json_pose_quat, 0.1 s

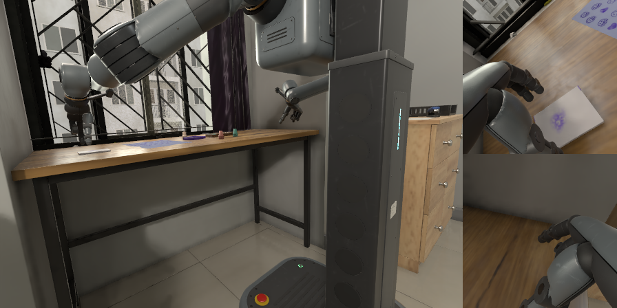R 447 -484 821, 49 -5 -87, -15 -99 -3, 71, tips 17 -13 122, 29 106 124, 6 43 75, -13 40 67. L 616 474 805, -1 1 -100, -100 5 1, 80, tips 17 1 124, 28 -95 125, 6 -95 125, -13 -40 66. Base. Camera -293 597 854, 75 -65 -16, -66 -75 -5
{"right": {"position": [0.447, -0.484, 0.821], "rotation": [0.005, 0.964, -0.079, 0.255], "gripper": 0.071, "thumb": [0.017, -0.013, 0.122], "index": [0.029, 0.106, 0.124], "middle": [0.006, 0.043, 0.075], "ring": [-0.013, 0.040, 0.067]}, "left": {"position": [0.616, 0.474, 0.805], "rotation": [0.001, 0.690, -0.723, -0.010], "gripper": 0.080, "thumb": [0.017, 0.001, 0.124], "index": [0.028, -0.095, 0.125], "middle": [0.006, -0.095, 0.125], "ring": [-0.013, -0.040, 0.066]}, "base": [0.000, 0.000, 0.000]}

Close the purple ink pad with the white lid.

{"right": {"middle": [0.006, 0.043, 0.074], "ring": [-0.013, 0.040, 0.066]}, "left": {"position": [0.616, 0.466, 0.798], "rotation": [0.001, 0.687, -0.726, -0.010], "gripper": 0.079, "ring": [-0.013, -0.041, 0.066]}}
